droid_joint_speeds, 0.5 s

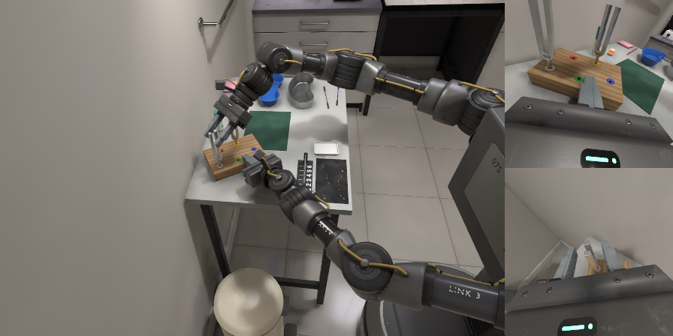R joints 89 40 -64 63 -60 4 -108, 777 -288 157, 63 52 -57, 63 -77 0, 46. L joints 73 -18 -82 45 -8 -12 -109, 690 -309 48, 57 -79 -24, -81 -59 0, 0. Torso joints 499. Camera 579 449 804, 9 -68 -72, -100 -4 -8

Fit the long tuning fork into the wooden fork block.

[0.00, 0.00, 0.00, 0.00, 0.00, 0.00, 0.00, 0.95, 0.00, 0.00, 0.00, -0.01, 0.00, 0.01, 0.00, 1.00, 0.000]
